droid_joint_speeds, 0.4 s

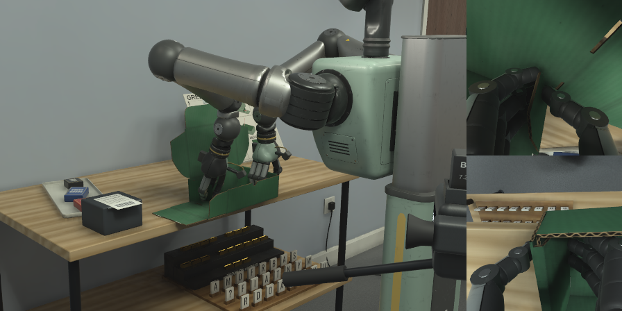R joints 110 13 -119 108 -68 10 89, 465 -80 791, 1 -12 -99, -4 99 -13, 33, tips 0 -16 145, 23 35 147, 0 35 147, -23 35 147. L joints 107 28 -120 118 -65 -18 112, 526 138 786, 36 4 -93, -41 90 -12, 0, tips 0 5 143, 23 -14 145, 0 -10 147, -23 -7 146. Torso joints 611. Base. Camera -769 1263 1302, 70 -67 -22, -69 -72 1

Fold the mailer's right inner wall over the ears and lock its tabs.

[-0.04, 0.31, 0.04, 0.14, 0.20, -0.08, -0.12, 0.80, 0.000, 0.013, 0.000, 0.000, 0.002, 0.000, 0.000, 0.002, 0.000, 0.000, 0.002, 0.000, 0.00, 0.00, 0.00, 0.00, 0.00, 0.00, 0.00, 1.00, 0.000, 0.000, 0.000, 0.000, 0.000, 0.000, 0.000, 0.000, 0.000, 0.000, 0.000, 0.000, 0.000, 0.000, 0.000, 0.000]
